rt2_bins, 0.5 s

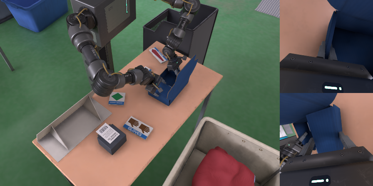R 494 -83 98, 23 50 -84, -2 -86 -51, 81. L 510 140 32, 47 -2 -88, -3 -100 0, 9. Base. Camera 935 -927 1252, -36 51 -78, 82 57 -1

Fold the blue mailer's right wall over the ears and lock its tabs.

0 128 120 122 137 124 126 93 128 128 128 128 128 128 241 128 128 128
